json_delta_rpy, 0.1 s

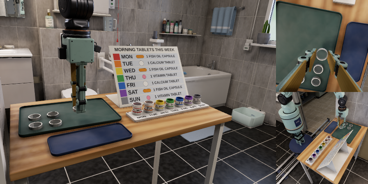R 762 172 74, 1 0 -100, -100 0 -1, 41. Camera 52 356 356, 81 -50 -30, -51 -86 6

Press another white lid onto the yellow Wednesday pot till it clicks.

{"arm": {"position": {"x": -3.1, "y": -21.3, "z": 6.9}, "grip": 0.18}}
